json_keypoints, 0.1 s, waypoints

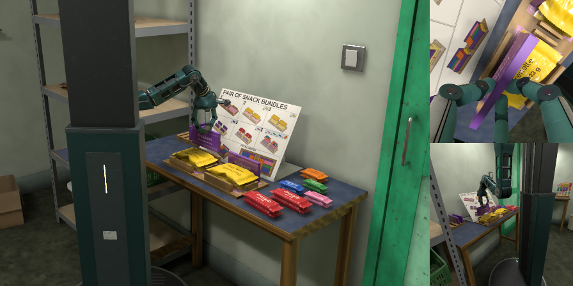R 221 -308 144, 0 0 -100, -69 73 0, 14, tips 0 -18 153, 12 7 151, -12 7 151. Base. Camera -1532 -385 730, 94 2 -34, 2 -100 1
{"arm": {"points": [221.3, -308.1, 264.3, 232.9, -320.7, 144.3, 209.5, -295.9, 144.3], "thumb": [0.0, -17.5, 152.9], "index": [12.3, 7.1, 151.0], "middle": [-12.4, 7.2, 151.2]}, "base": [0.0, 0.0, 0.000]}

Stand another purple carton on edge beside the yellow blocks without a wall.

{"arm": {"points": [219.7, -307.6, 240.6, 226.5, -315.3, 120.6, 212.5, -300.5, 120.6], "thumb": [0.0, -9.5, 149.7], "index": [6.9, 4.5, 148.4], "middle": [-7.1, 4.5, 148.6]}, "base": [0.8, 0.0, 0.000]}
